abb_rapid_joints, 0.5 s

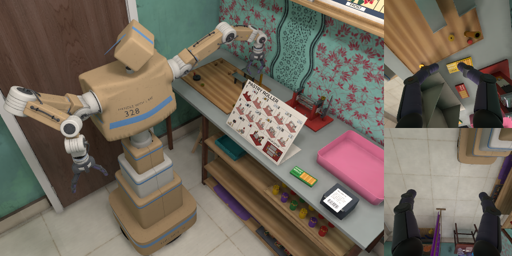R joints -13 134 16 133 -56 27 64, 273 -383 229, 0 0 -100, 0 100 0, 126, tips 0 -74 146, 0 74 147. L joints -15 119 -82 55 19 62 -5, 86 795 197, -1 -1 -100, 44 90 -1, 38, tips 0 27 146, 0 -27 147. Torso joints 504. Base. Camera 1214 -522 1345, -58 42 -69, 60 80 -2
T_ROB_R: MoveAbsJ [-13.5,134.1,16.2,133.0,-56.1,27.4,63.8], vmax, fine, tool0;
T_ROB_R: g_MoveTo 126.1;
T_ROB_R: Set_thumb [0.0,-74.4,146.1];
T_ROB_R: Set_index [0.0,73.6,146.7];
T_ROB_L: MoveAbsJ [-15.2,119.4,-81.6,55.2,18.9,62.4,-5.3], vmax, fine, tool0;
T_ROB_L: g_MoveTo 37.7;
T_ROB_L: Set_thumb [0.0,27.5,145.6];
T_ROB_L: Set_index [0.0,-26.9,146.9];
Set_torso [504.2];
Set_base [0.0,0.0,0.0];

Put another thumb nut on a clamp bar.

T_ROB_R: MoveAbsJ [-13.6,134.1,16.2,133.0,-56.1,27.4,63.8], vmax, fine, tool0;
T_ROB_L: MoveAbsJ [-15.3,119.3,-81.5,55.1,18.9,62.5,-5.2], vmax, fine, tool0;
T_ROB_L: g_MoveTo 37.8;
T_ROB_L: Set_thumb [0.0,27.4,145.6];
T_ROB_L: Set_index [0.0,-26.8,147.0];
Set_base [-40.8,-17.5,0.0];
